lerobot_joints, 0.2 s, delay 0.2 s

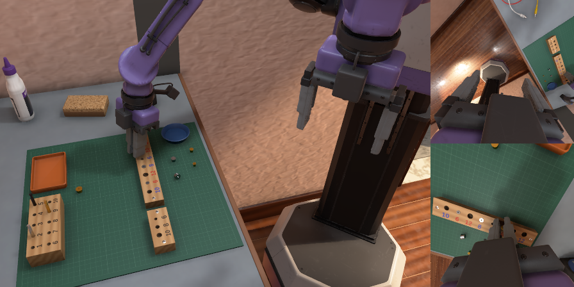R joints 131 8 -31 99 52 -35 -38, 489 -480 35, 17 -4 -99, -25 -97 0, 11. L joints 136 -14 39 48 16 -108 73, 547 -44 318, 0 0 -100, 0 -100 0, 94. Torso joints 761. Camera 1012 8 675, -66 -35 -67, -48 88 1
{"right_j1.pos": 130.5, "right_j2.pos": 8.2, "right_j3.pos": -31.0, "right_j4.pos": 98.8, "right_j5.pos": 51.5, "right_j6.pos": -35.4, "right_j7.pos": -38.1, "right_grip.pos": 12, "left_j1.pos": 135.8, "left_j2.pos": -14.1, "left_j3.pos": 39.4, "left_j4.pos": 48.4, "left_j5.pos": 16.4, "left_j6.pos": -107.6, "left_j7.pos": 72.9, "left_grip.pos": 100, "t1.pos": 761.3}

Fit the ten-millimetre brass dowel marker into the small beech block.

{"right_j1.pos": 130.9, "right_j2.pos": 8.0, "right_j3.pos": -31.3, "right_j4.pos": 98.9, "right_j5.pos": 51.4, "right_j6.pos": -35.8, "right_j7.pos": -37.8, "right_grip.pos": 9, "left_j1.pos": 135.8, "left_j2.pos": -14.1, "left_j3.pos": 39.4, "left_j4.pos": 48.4, "left_j5.pos": 16.4, "left_j6.pos": -107.6, "left_j7.pos": 72.9, "left_grip.pos": 100, "t1.pos": 761.4}
